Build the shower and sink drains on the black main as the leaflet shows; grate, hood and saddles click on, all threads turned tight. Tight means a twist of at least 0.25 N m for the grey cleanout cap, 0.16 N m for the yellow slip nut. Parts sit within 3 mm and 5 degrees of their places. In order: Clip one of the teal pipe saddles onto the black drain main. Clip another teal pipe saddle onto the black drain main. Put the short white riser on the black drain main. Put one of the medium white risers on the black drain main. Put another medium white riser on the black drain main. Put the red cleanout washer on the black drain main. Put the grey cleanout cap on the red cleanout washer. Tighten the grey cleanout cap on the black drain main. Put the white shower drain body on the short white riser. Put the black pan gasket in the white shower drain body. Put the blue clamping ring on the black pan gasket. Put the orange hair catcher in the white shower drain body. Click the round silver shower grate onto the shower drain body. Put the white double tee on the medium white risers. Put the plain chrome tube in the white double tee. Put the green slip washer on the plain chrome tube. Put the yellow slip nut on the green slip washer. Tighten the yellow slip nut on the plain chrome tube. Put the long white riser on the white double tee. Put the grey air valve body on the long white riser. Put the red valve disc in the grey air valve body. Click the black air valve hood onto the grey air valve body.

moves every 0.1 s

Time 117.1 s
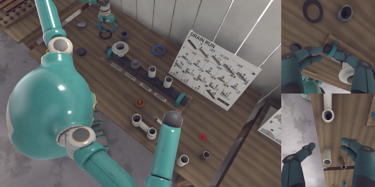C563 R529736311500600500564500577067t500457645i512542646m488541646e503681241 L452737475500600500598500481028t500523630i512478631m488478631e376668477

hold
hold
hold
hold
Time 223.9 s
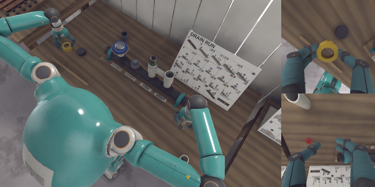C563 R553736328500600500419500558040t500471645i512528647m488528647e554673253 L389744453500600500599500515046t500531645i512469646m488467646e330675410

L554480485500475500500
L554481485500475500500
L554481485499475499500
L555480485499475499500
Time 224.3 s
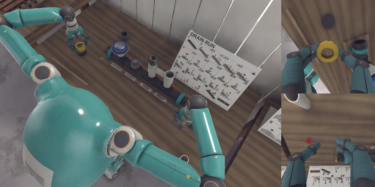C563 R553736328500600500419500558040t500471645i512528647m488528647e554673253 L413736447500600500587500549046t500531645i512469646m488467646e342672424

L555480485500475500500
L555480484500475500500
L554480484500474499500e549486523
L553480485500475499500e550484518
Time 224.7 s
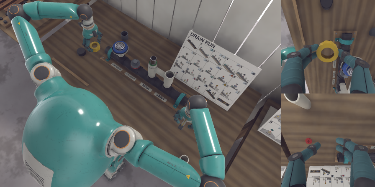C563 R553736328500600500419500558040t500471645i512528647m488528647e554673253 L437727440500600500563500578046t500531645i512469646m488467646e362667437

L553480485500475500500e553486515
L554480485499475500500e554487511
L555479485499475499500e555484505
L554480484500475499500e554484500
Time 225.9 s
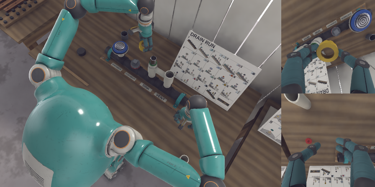C563 R553736328500600500419500558040t500471645i512528647m488528647e554673253 L507701420499600500458500591046t500532645i512469646m488468646e434651426

L551493485500477499500
L536505490501481500500
L520515496501487499500
L507512500500493499500
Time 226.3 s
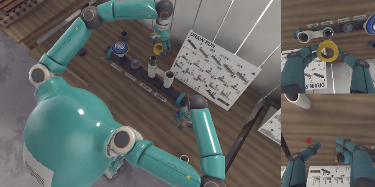C563 R553737328500600500419500558040t500471645i512528647m488528647e554673253 L523702415499600500434499576046t500532645i512469646m488468646e449654415

L501504501
hold
hold
L493503494500500499500
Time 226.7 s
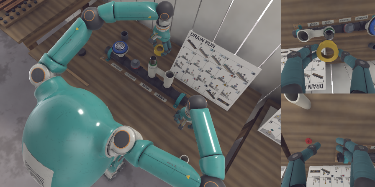C563 R553736328500600500419500558040t500471645i512528647m488528647e554673253 L524703415500600500433500574046t500532645i512469646m488468646e450654415

L485505488
L483506487499500499500
L485507489
L491509493
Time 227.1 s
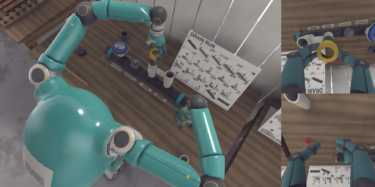C563 R553736328500600500419500558040t500471645i512528647m488528647e554673253 L517706410501600499433501574046t500532645i512469646m488468646e442652420

L497509497
L500510500
L500511501
L500515500
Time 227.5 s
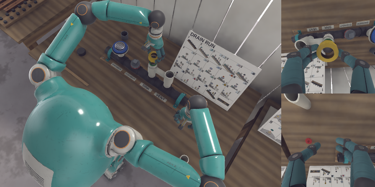C563 R553736328500600500419500558040t500471645i512528647m488528647e554673253 L516710410501600499433502574046t500532645i512469646m488468646e442654422

L500518500
L500520500
L500522500
L500519501e500504502
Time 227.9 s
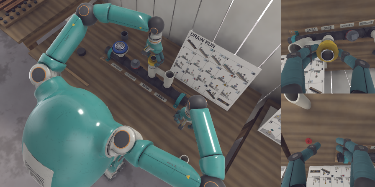C563 R553736328500600500419500558040t500471645i512528647m488528647e554673253 L516719409501600499433502574046t500532645i512469646m488468646e442657424

L500512500
L500505500
hold
hold
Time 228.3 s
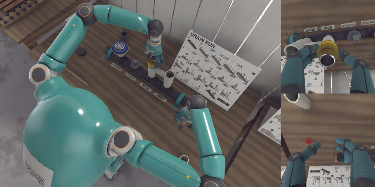C563 R553736328500600500419500558040t500471645i512528647m488528647e554673253 L516722410501600499433502574046t500532645i512469646m488468646e442657424

L501503500500521500500
L501503500500543500500
L501503500500551500500
L501503500501552500500
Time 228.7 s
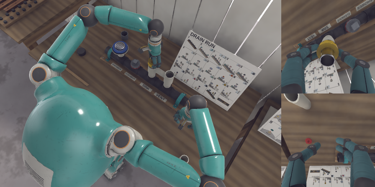C563 R553736328500600500419500558040t500471645i512528647m488528647e554673253 L516722410501600498476502597046t500532645i512469646m488468646e443660425

L501503500501552500500
L501503500500553500500
L501503500500552500500
L501503500501553500500
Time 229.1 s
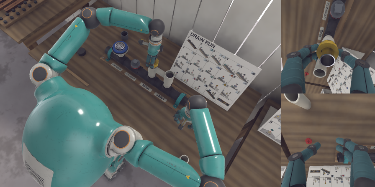C563 R553736328500600500419500558040t500471645i512528647m488528647e554673253 L516722410500600498550502587046t500532645i512469646m488468646e444664426

L501503499501553500500
L501503499500552500500
L501503499500552500500e502504500
L500503499500552500500
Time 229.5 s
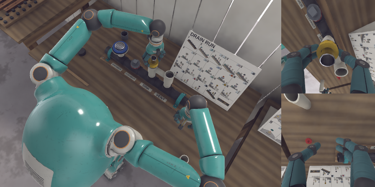C563 R553736328500600500419500558040t500471645i512528647m488528647e554673253 L517722409498600499593502536046t500532645i512469646m488468646e445667426

L500503499501552500500
L500503499500552500500
L499503499500553500500
L499503499500552500500
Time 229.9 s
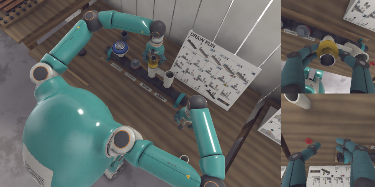C563 R553736328500600500419500558040t500471645i512528647m488528647e554672253 L517722409498600501588502452046t500532645i512469646m488468646e446669427

L499503500500552500500
L499503500500552500500
L499503500500551500500
L499503500500552500500
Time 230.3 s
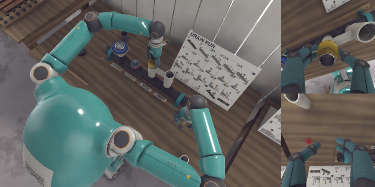C563 R553736328500600500419500558040t500471645i512528647m488528647e554672253 L517722409500600502531502405046t500532645i512469646m488468646e445672428

L499503501500553500500
L499503501500553500500e497503503
L499503501499552501500
L499503501500552501500
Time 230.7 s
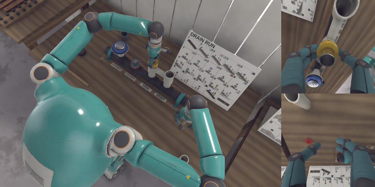C563 R553736328500600500419500558040t500471645i512528647m488528647e554673253 L517722409501600502455502410046t500532645i512469646m488468646e445673428

L499503501500552500500
L499503502500552500500
L499503502500552500500
L499503502500548501500m500521495
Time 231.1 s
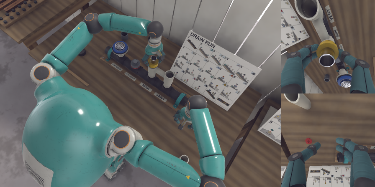C563 R553736328500600500419500558040t500471645i512528647m488528647e554673253 L516722409503600501406503466046t500532645i512469646m488468646e444675430

L499503501500531501500
hold
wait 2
L500504501t500486497i500511498m500511498
Lt500500501i500501500m500501500
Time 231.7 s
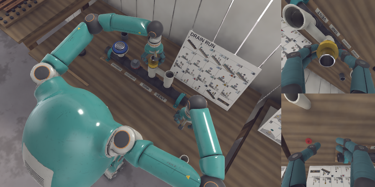C563 R553736328500600500419500558040t500471645i512528647m488528647e554673253 L516722409502600500400502492047t500532645i512469646m488468646e445676430

Lt500501500i500499500m500499500
L499503501500497501500t500502500i500498500m500498500
L499502501500479500500t500503499i500497500m500497500
L500500500500459500500t500507500i500494500m500493500
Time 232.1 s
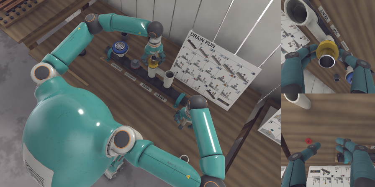C563 R553736328500600500419500558040t500471645i512528647m488528647e554673253 L516723409502600501404502471054t500536645i512465646m488465646e444676430

L500499500500450500500i500493500m500494500
L501499499500448500500i500496500m500497500e501492497
L501500499500448500500
L500500500500448500500
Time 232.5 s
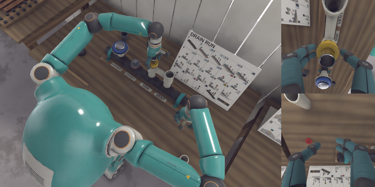C563 R553736328500600500419500558040t500471645i512528647m488528647e554673253 L516723409501600502444502417063t500541645i512460646m488460646e445674429

L500500500500448500500
L500500500500447500500
L501500500500447500500
L501500500500448500500
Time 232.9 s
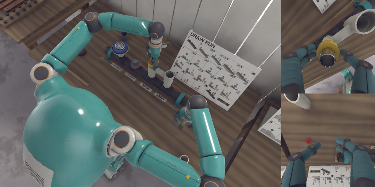C563 R553736328500600500419500558040t500471645i512528647m488528647e554673253 L516723409500600502518502402063t500541645i512460646m488460646e445672428

L501500500500448500500
L501500500500448500500e500492497
L500500500500448500500
L500500501500447500500
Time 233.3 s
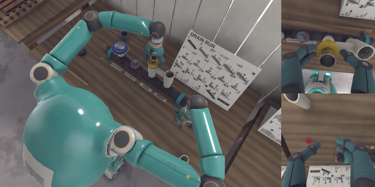C563 R553736328500600500419500558040t500471645i512528647m488528647e554673253 L517723409498600501581502442063t500541645i512460646m488460646e445670427

L500500501500447500500
L500500500500448500500
L500500500500448500500
L500500501500448500500
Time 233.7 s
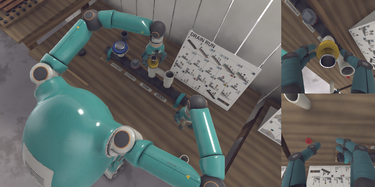C563 R553736328500600500419500558040t500471645i512528647m488528647e554673253 L517723409498600500599502517063t500541645i512460646m488460646e445668426

L500499501500448500500
L500500501500448500500
L500500500499448500500e497490498
L500500500499447500500
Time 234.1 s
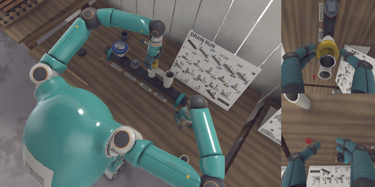C563 R553737328500600500419500558040t500471645i512528647m488528647e554673253 L517723410499600498550502587063t500541645i512460646m488460646e444665426

L499499500500448500500
L499500500500448500500
L500500500500448500500
L499500500500448501500
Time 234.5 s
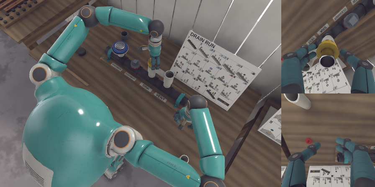C563 R553736328500600500419500558040t500471645i512528647m488528647e554673253 L516723410501600498475502597063t500541645i512460646m488460646e443661425

L500499499500448500500
L500500500500451500500
L500500500500469500500
hold
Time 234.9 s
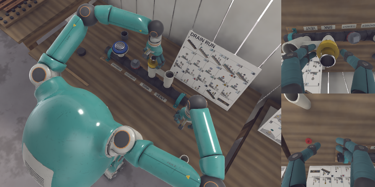C563 R553736328500600500419500558040t500471645i512528647m488528647e554673253 L516723410501600499428502569063t500541645i512460646m488460646e442658424

L500501500500498500500
hold
hold
Lt500496500i500504500m500504500
Lt500488500i500512500m500512500
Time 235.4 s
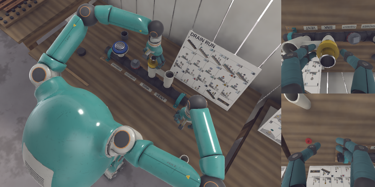C563 R553736328500600500419500558040t500471645i512528647m488528647e554673253 L516723410501600499427501568062t500540645i512461646m488461646e442658424

Lt500488500i500512500
Lt500497500i500502500m500502500
Lt500490498i500506499m500506499
Lt500479494i500514497m500514497
L500500500500504500500t500473491i500520495m500519495
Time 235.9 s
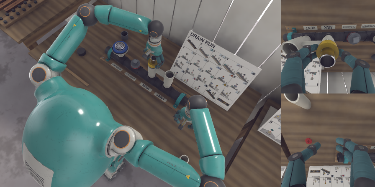C563 R553736328500600500419500558040t500471645i512528647m488528647e554673253 L516723410501600499427501568048t500533645i512468646m488468646e442658424

L500500500500522500500t500475491
L500499500500542500500t500472490i500523494m500522494
L500499500500552500500t500473491
L500500500500553500500
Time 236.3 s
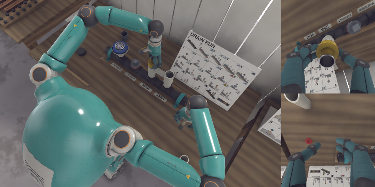C563 R553736328500600500419500558040t500471645i512528647m488528647e554673253 L516723410501600498470502596047t500532645i512468646m488469646e443661425

L500500500500553500500
L500500500500554500500
L500500500500554500500e502504500
L500500500501554500500
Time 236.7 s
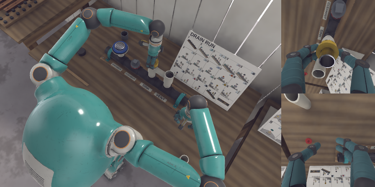C563 R553736328500600500419500558040t500471645i512528647m488528647e554673253 L517723410499600498548502588047t500532645i512468646m488469646e444665426

L500500500501553500500
L500500500500554500500
L500500500500553500500
L499500500500553500500
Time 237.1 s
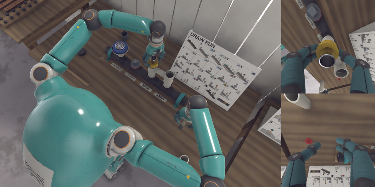C563 R553736328500600500419500558040t500471645i512528647m488528647e554673253 L517723409498600499593502536047t500532645i512468646m488469646e445668426

L499500500500553499500
L499500500500553499500
L499500500500554500500
L499500500500554500500
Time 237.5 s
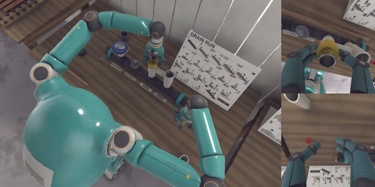C563 R553736328500600500419500558040t500471645i512528647m488528647e554673253 L517723409498600501587502450046t500532645i512468646m488469646e446670427

L500500500500553500500
L499500500500553500500e499501501
L499500500500554500500
L499500500500553499500
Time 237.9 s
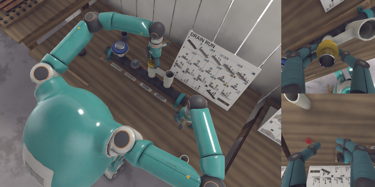C563 R553737328500600500419500558040t500471645i512528647m488528647e554673253 L516723409499600502525502403046t500532645i512468646m488469646e445672428

L500500500500553499500
L500500500500554500500
L500500500500554500500
L499500500500554500500
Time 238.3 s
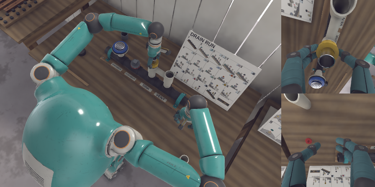C563 R553736328500600500419500558040t500471645i512528647m488528647e554673253 L516723409501600502457502410046t500532645i512468646m488469646e445674429

L499500501500554500500
L500500501500554500500
L500500500500553500500
L500500500500550500500e499501501
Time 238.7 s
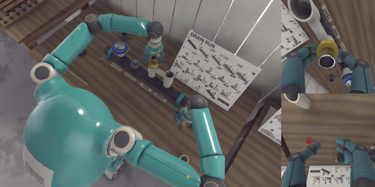C563 R553736328500600500419500558040t500471645i512528647m488528647e554673253 L516723409502600501403502477046t500532645i512468646m488469646e445677430

L500500500500532500500
L500500500500512500500
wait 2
L499501500t500479494i500517496m500516496
Lt500493499i500506499m500506499
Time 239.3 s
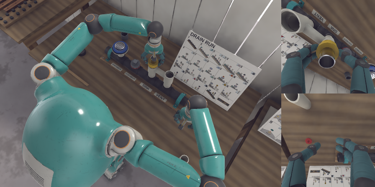C563 R553736328500600500419500558040t500471645i512528647m488528647e554673253 L516723409502600500400502505047t500532645i512468646m488469646e444677430

Lt500501500i500499500m500499500
L500500500500496500500t500502500i500498500m500498500
L500500500500478500500t500503500i500497500m500497500
L500500499500458500500t500504500i500497500m500497500
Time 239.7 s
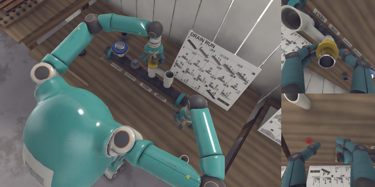C563 R553736328500600500419500558040t500471645i512528647m488528647e554673253 L516723409502600500400502492052t500535645i512465646m488466646e444676430

L500500499500448500500t500507500i500494500m500494500
L501500499500447500500t500505500i500496500
L501500499500447500500
L500500500500447500500
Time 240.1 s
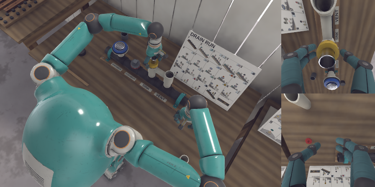C563 R553736328500600500419500558040t500471645i512528647m488528647e554673253 L516723409501600502435502424063t500540645i512461646m488460646e445675429

L500500500500447500500e502493497
L501499500500446500500
L501499500500446500500
L501500500500447500500
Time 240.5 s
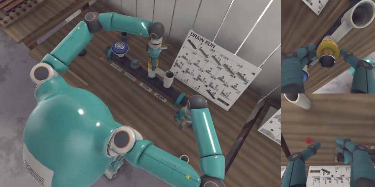C563 R553736328500600500419500558040t500471645i512528647m488528647e554673253 L516723409500600502500502400063t500541645i512461646m488460646e445673428

L501500500500447500500
L500500500500446500500
L500500500500446500500
L500500501500446500500e499492498
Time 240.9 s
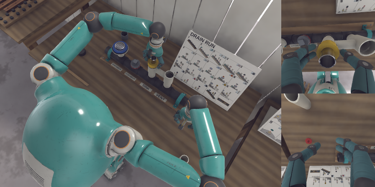C563 R553736328500600500419500558040t500471645i512528647m488528647e554673253 L517723409498600501578502437063t500541645i512461646m488460646e446671427

L500500501500446500500
L501499501500447500500
L500500500500447500500
L500500500500446500500
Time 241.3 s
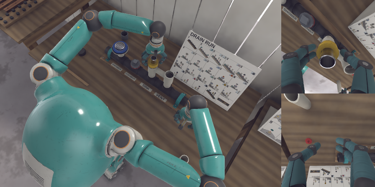C563 R553737328500600500419500558040t500471645i512528647m488528647e554673253 L517723409498600500599502512063t500541645i512461646m488460646e445668426

L500500501500446500500
L500500501500446500500
L500500500500447500500
L499500500500447500500
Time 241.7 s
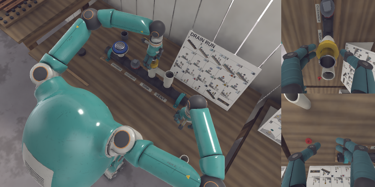C563 R553736328500600500419500558040t500471645i512528647m488528647e554673253 L517723410499600499568502574063t500541645i512461646m488460646e444666426

L499500500500447500500e496489498
L500499500499447500500
L500499500500446500500
L500500500500446500500
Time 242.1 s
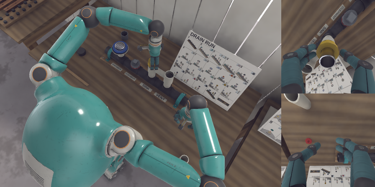C563 R553736328500600500419500558040t500471645i512528647m488528647e554673253 L516723410500600498485502599063t500541645i512461646m488460646e443662425

L499500500500446500500
L499500500500451500500
L500500500500469500500
hold
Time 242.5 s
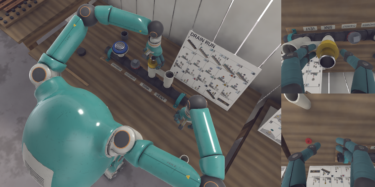C563 R553736328500600500419500558040t500471645i512528647m488528647e554673253 L516723410501600499429501570063t500541645i512461646m488460646e442659424

hold
hold
Lt500492500i500508500m500508500
Lt500488500i500512500m500512500
Lt500489500i500512500m500512500
